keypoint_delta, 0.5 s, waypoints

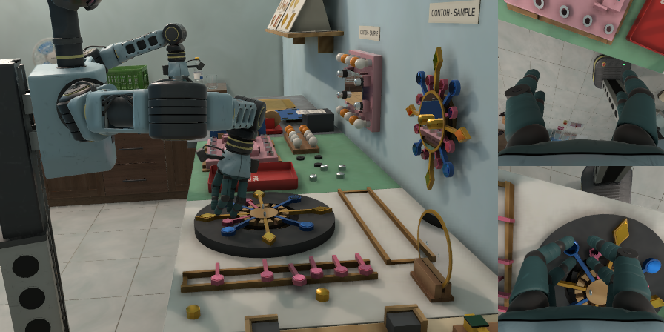R -73 409 1030, -28 96 -8, -29 0 96, 17, tips 19 -17 131, 19 17 131, -19 16 131, -19 -16 131. L -244 261 1649, 0 100 0, 34 0 -94, 112, tips 19 66 131, 19 -66 131, -19 -66 131, -19 66 131. Base. Camera 488, -1 29 96, 100 4 0

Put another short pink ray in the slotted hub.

R503504387449488556498488554t500500500i500500500m500500500r500500500 L500500499500500501500499501 B500500500
